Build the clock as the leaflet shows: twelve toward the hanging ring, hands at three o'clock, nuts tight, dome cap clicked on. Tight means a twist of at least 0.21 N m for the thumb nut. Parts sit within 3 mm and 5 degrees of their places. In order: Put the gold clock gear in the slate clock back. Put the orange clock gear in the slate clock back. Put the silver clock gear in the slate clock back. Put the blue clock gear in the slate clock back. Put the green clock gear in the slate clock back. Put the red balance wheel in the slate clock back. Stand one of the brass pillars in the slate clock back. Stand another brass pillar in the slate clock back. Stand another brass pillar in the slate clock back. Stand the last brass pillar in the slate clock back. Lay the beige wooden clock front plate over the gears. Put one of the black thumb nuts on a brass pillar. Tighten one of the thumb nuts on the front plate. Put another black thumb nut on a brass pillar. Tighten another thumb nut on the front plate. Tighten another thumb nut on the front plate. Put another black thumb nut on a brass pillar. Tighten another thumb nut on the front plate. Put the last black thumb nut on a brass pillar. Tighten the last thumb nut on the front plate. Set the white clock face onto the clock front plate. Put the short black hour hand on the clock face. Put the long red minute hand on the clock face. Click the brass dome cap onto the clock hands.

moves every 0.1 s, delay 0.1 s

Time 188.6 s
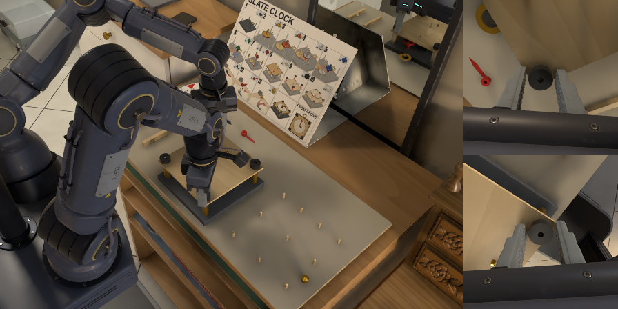C546 R486706416500600500493500400034e462590367 L490706472500600500404500473034e419625497

R500499500500441500500 L499499500500442500500
R500499499500441500500 L499499500500441500500
R499499499500442500500 L499499500500441500500e502492490
R498500500500442500500 L499499500500442500500
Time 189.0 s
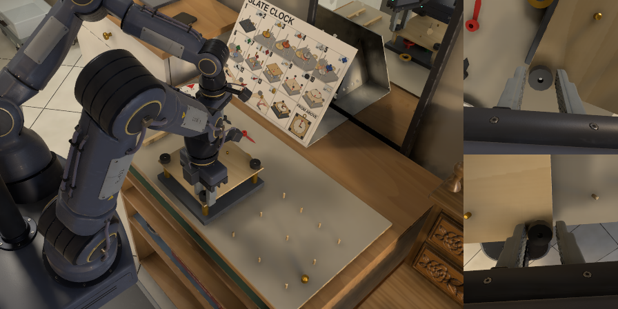C546 R486706416500600500573500432034e464591366 L490706472500600500459500409034e419620492

R499500500500441500500 L499500500500442500500
R499499500500442500500 L499499499500442500500
R499499500500441500500 L499499500500442500500
R499499500500441500500 L499499500499442500500
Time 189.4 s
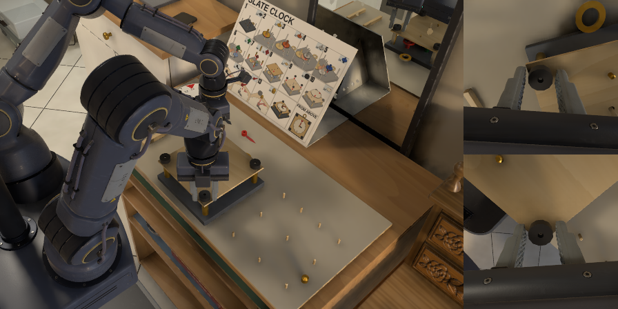C546 R486706416500600500599500513034e466592364 L490706472500600500545501411034e420616486

R499500500500441500500 L499499500499441500500e501494488
R499500500500441500500 L499499500500441500500
R499499500500441499500 L499499500500442500500
R499499500500441499500 L499499499500442500500
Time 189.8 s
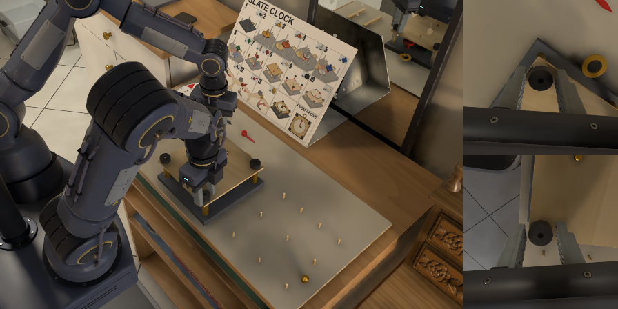C546 R486706416500600500551500586034e468593362 L490706472500600500598500479034e420613480

R499499499500442500500 L499500499500443500500e503495486
R499499500500441500500 L499500500500441500500
R499499500500444500500 L498499500500444500500
R499500500500455500500 L498499500500456500500
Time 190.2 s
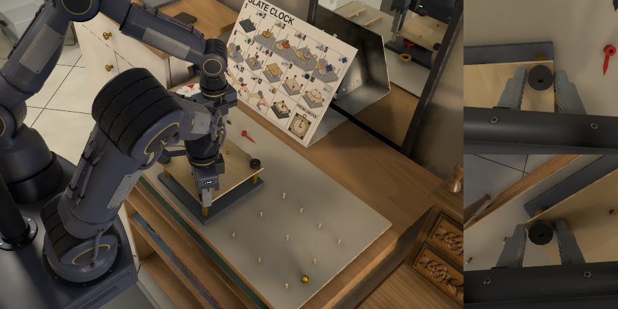C546 R486706416500600500466500594034e470594360 L490706472500600500579501562034e421610473

R499500500500470500466 L499499500501470500466
R499499500500484500500 L499500500501484500500
R499499500500495500500 L499499500500495500500
hold
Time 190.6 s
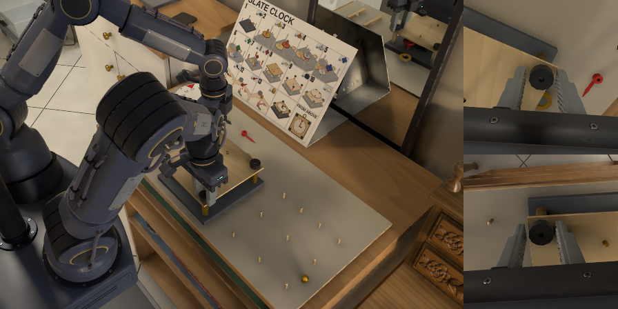C546 R486706416500600500433500574034e471595359 L490706472500600500550500587032e422609468

hold
hold
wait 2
R499499500500524500500 L498499500500525500500
R499499500500549500500 L499499500500549500500e497505518
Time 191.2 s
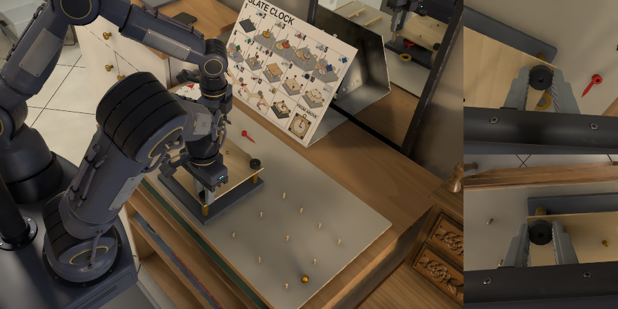C546 R486706416500600500433500574025e471595359 L490706472500600500549500587025e422609468

R499499500500557500500 L499499500500556500500
R499499500500559500500 L499499500500559500500
R499499500500559500500 L499499500500559500500
R499499500500558500500 L499499500500558500500
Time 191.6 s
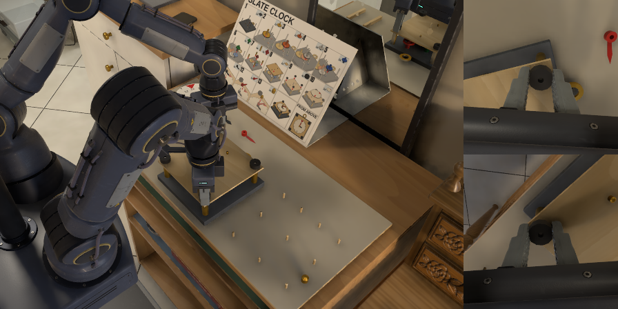C546 R486706416500600500507500600025e469594361 L490706472500600500597500524025e421611475

R499499500500558500500 L499499500500558500500
R499499500500558500500 L499499500500558500500e499510518
R499499500500558500500 L500499500500557500500
R499500500500559500500 L500499500500558500500
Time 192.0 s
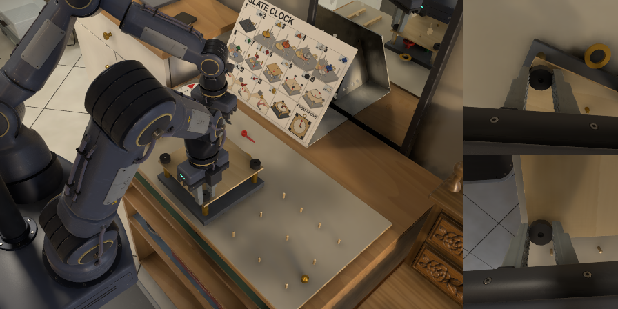C546 R486706416500600500581500558025e467592363 L490706472500600500581500441025e420614482

R499500500500558500500 L500499500500558500500
R499500500500558500500 L500499500500558500500
R499500500500558500500 L500500500500557500500e500512514
R499500500500558500500 L500500499500557500500
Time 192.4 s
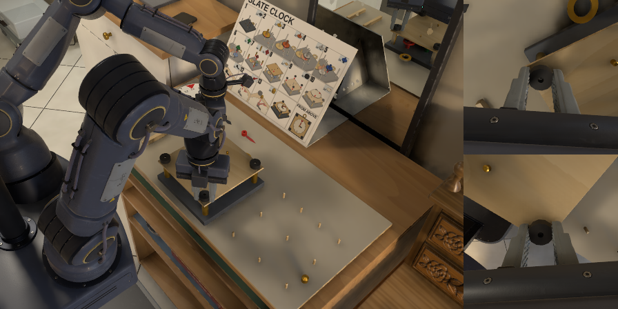C546 R486706416500600500596500473025e465591365 L490706472500600500504500400025e419618488

R499500500500559500500 L500500499500559500500
R499500500500558500500 L500500499500558500500
R499500500500558500500 L500500499500558500500e500514513
R499500500500558500500 L499500499500558500500
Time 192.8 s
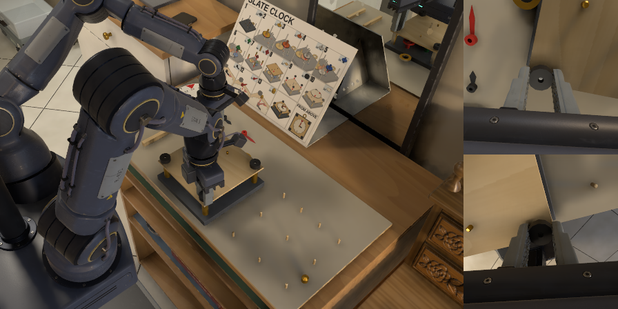C546 R486706416500600500540500408025e463590367 L490706472500600500426500433025e419622493

R499500500500559500500 L499500499500558500500
R499500500500559500500 L499500499500559500500
R499500500500557500500 L499500499500557500500
R499500500500558500500 L499500499500558500500e501514509
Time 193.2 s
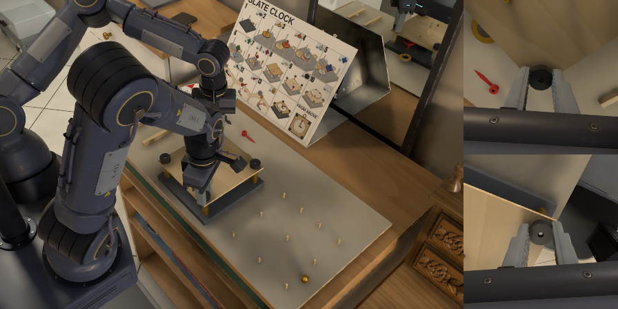C546 R486706416500600500454500411025e461590369 L490706472500600500401500515025e419628498

R499500500500559500500 L499500499500559500500
R499500499500557500500 L498500499500557500500
R499500499500545500500 L498500499500544500500
R499500499500531500515 L498500499500530500515
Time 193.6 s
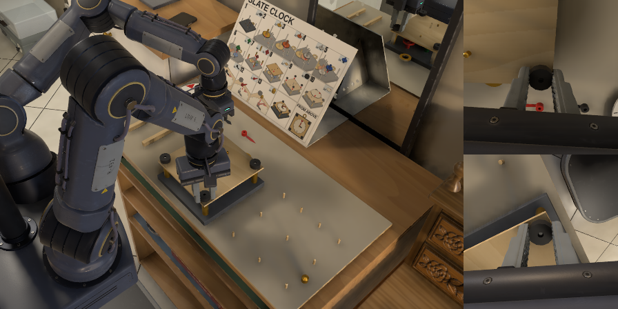C546 R486706416500600500402500479025e458589371 L491706472500600500448500586025e419633502

R499500499500516500509 L498500499500516500509
L498500499500505500500
hold
R499500500500500500500
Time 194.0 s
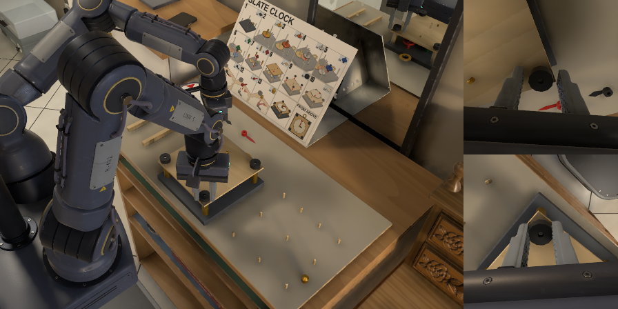C546 R486706416500600500400500508027e457588373 L490706472500600500475500597040e419634502

R499499500
R499499500500496500500 L500499500500496500500
R499499500500476500500 L499499500500476500500e501499499
R499499500500453500500 L499499500500454500500
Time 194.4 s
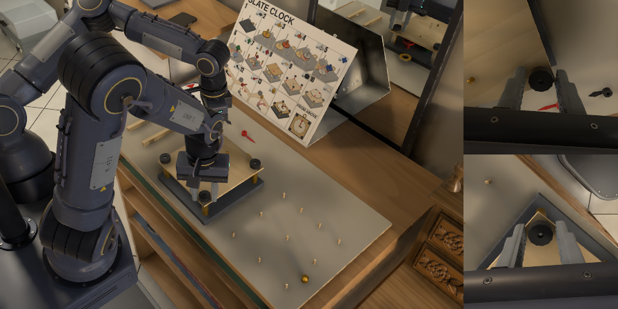C546 R486706416500600500400500506034e457589373 L490706472500600500472500596034e419634502

R500499499500444500500 L499499500500444500500
R499499499500441500500 L499499499500441500500
R499499500500441500500 L499499499500442500500e501491493
R499500500500442500500 L499499499500443501500
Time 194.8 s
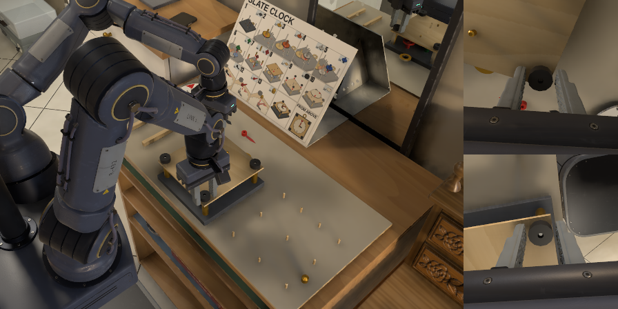C546 R486706416500600500426500433034e460589370 L490706472500600500412500548034e419629500

R500500500500443500500 L499499500500443500500
R499499499500441500500 L499499500500441500500
R499499500500442500500 L499499500500442500500e501492491
R499499500500442500500 L500499500500442500500
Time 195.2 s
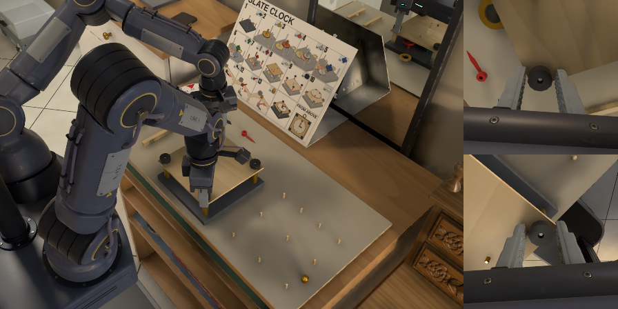C546 R486706416500600500505500400034e463590368 L490706472500600500407500463034e419624496

R499499500500442500500 L499500500500442500500
R499499499500442500500 L499499499500442500500
R499500500500443500500 L499499500500443500500
R499500500500442500500 L499499500500442500500e502492490
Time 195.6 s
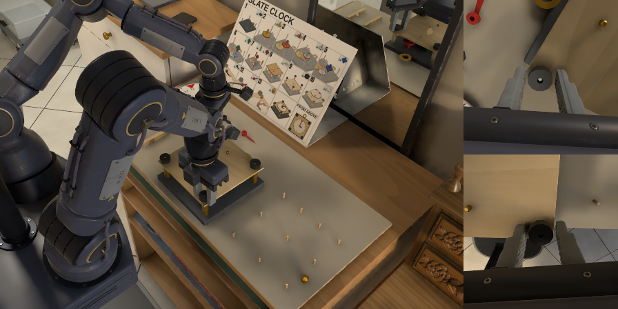C546 R486706416500600500580500440034e464591365 L490706472500600500469500405034e419620491

R499500500500441500500 L499499500500442500500
R499499500500442500500 L499499500500443500500
R499499499500442500500 L499499500500443500500
R499499499500443500500 L498499500500443500500
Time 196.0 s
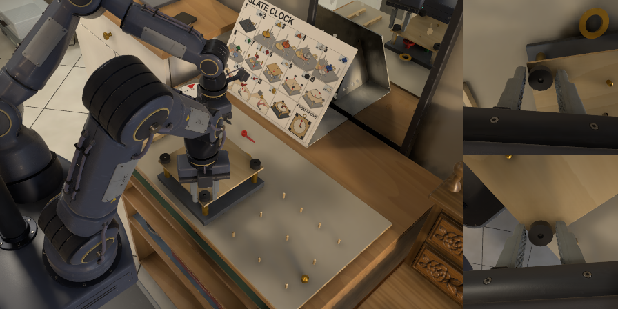C546 R486706416500600500597500525034e467592364 L490706472500600500555500416034e420616485

R499499500500442499500 L499500500500442500500
R499499501500442499500 L499499499500442500500e502495487
R499500500500441500500 L499499499500441499500
R499500500500440500500 L499499500500441499500
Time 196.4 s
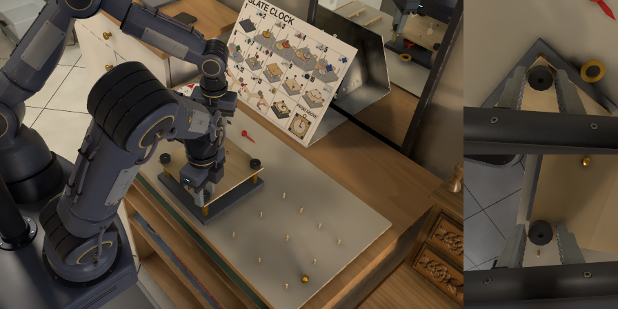C546 R486706416500600500543500590034e469593362 L490706472499600500599501488034e421612478

R499499500500441500500 L499499500500442500500
R499499500500444500500 L499499500500445500500
R499499500500455500500 L499500500500456500500
R499499500500469500466 L498500500500469500466
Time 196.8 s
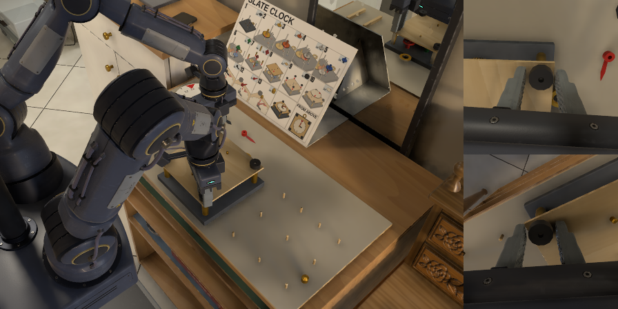C546 R486706416500600500457500590034e471594360 L490706472500600500573500568034e422610471

R499500500500485500500 L499499500500484500500
R499500500500495500500 L499499500
hold
hold
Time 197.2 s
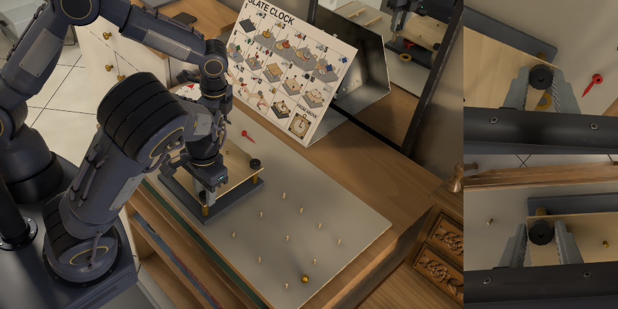C546 R486706416500600500433500574026e472595360 L491706472500600500550500587026e422609468

hold
hold
hold
R499499499500522500500
R499499499500545500500 L498500500500504500500
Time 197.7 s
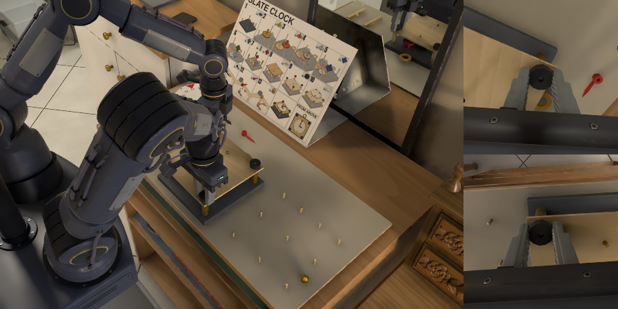C546 R486706416500600500437500577026e472595360 L491706472500600500550500587025e422609468

R499499500500554499500 L498500500500525500500e499503512
R499499500500555499500 L498500500500547500500
R499499500500555500500 L498500500500557500500
R499499500500554500500 L498500500500557500500
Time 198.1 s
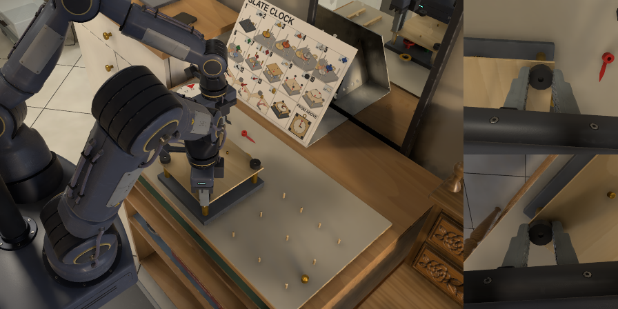C546 R486706416500600500512500599025e470594361 L491706472500600500584500554025e421610472

R499499500500554500500 L499500501500558500500
R499499500500554500500 L499500501500558500500
R499499500500555500500 L499500501500559500500e498510519
R499499500500555500500 L499500501500558500500
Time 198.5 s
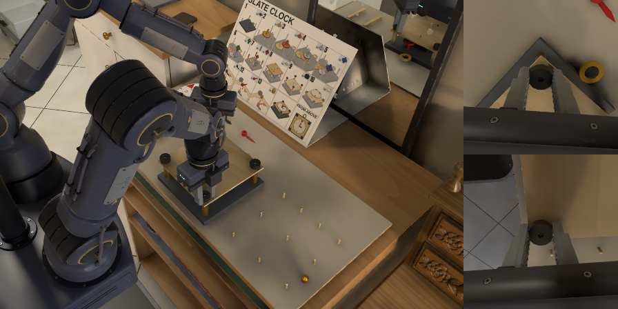C546 R486706416500600500581500558025e468593363 L490706472500600500595500469025e421612479

R499499500500554500500 L500500501500557500500
R499499500500555500500 L500500501500559500500
R499499500500554500500 L500500500500557500500
R499499500500555500500 L500500500500558500500e500512515
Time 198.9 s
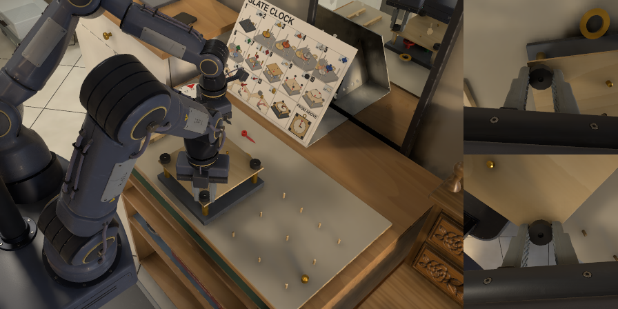C546 R486706416500600500598500481025e466592365 L490706472500600500537500407025e420616486

R499499500500555500500 L501500500500559500500
R499499500500554500500 L501500500500558500500
R499499500500555500500 L501500499500559500500
R499499500500553500500 L500500499499558500500
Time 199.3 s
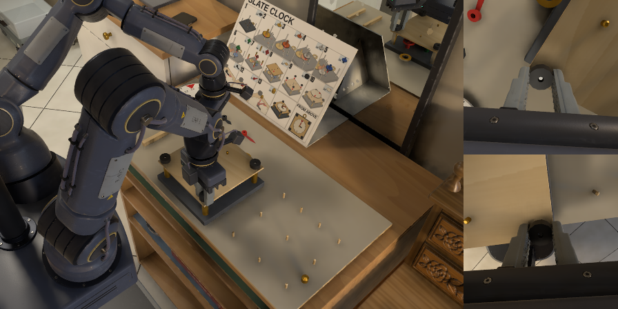C546 R486706416500600500551500414025e464591366 L490706472499600500451500413025e419621491

R499499500500542500500 L500500499499557500500e500514513
R499499500500532500500 L500500498499556500500
R500499500500525500500 L500500498499545500500
R500499500500521500500 L500500498500533500500
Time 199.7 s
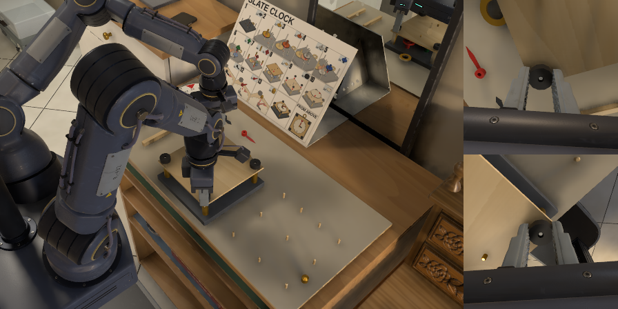C546 R486706416500600500495500400025e462590368 L490706472500600500402500478025e419625496

R499499500500519500500 L500500498500528500500
R499499500500519500500 L499500498500528500500
R499499500500519500500 L499500498500528500500e501509506
R499499500500518499500 L499500498500526500500
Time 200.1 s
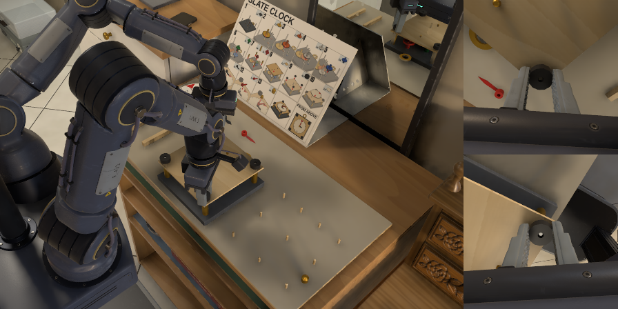C546 R486706416500600500467500405025e462590369 L490706472500600500402500521025e419628498

R499499500500512499500 L499500498500517500500
hold
hold
R499499500500502500514 L499500498499502500515
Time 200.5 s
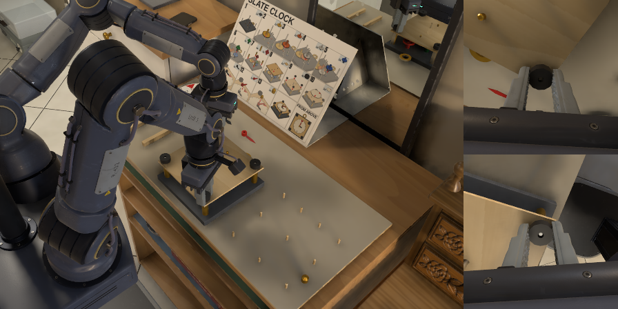C546 R486706416500600500456500410025e461590369 L491706472500600500408500538025e419630500

R499499500500502500513 L499500498499502500513
hold
R499499499500501500500 L499500499500501500500
hold
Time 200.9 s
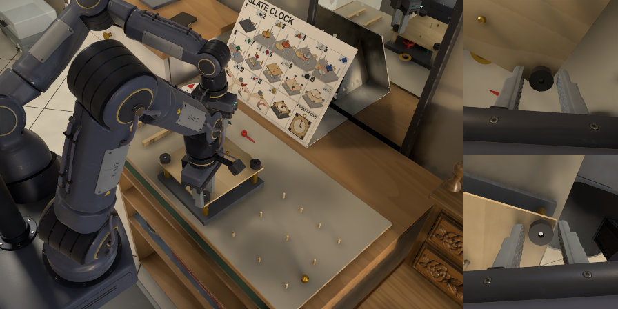C546 R486706416500600500455500411039e461590369 L491706472500600500408500540038e419630500

hold
R499500500
hold
hold
hold
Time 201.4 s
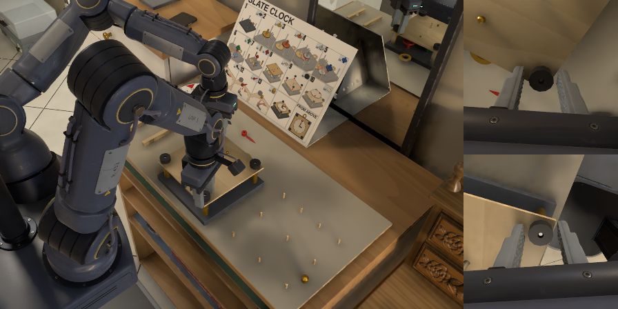C546 R486706416500600500454500411038e461590369 L491706472500600500408500540038e419630500

hold
L499488500
R499497500 L497479503500498500526
R499487500 L490483518500490500500
R499476502500498500526 L483493534500481500500
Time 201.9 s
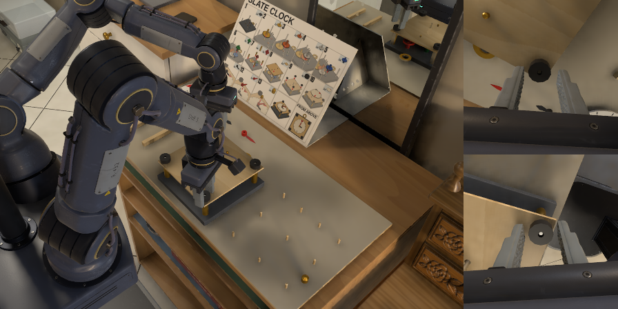C546 R486705416500600500455500411038e461589369 L490701473500600500407500537039e418628499

R500469513500490500500 L479501543500477500500
R500471525500480500500 L478505544500476500500
R501483539500467500500 L477507547500474500500e474498516
R502499549500457500500 L478507546500475500500e476500515
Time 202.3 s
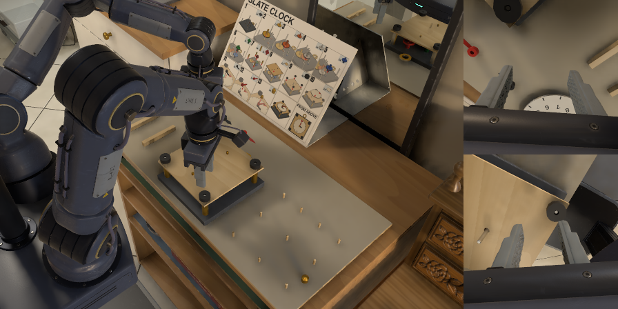C546 R487693424500600500475500403048e458589365 L481702492500600500400500502064e408624505

R502507553500453500500 L478507546500475500500e478500512
R501508554500453500500 L478506545500475500500e479500510
R501508554500453500500 L477506545500475500500e481501510
R502508553500454500500e523521540 L478506545501476500500e484502509
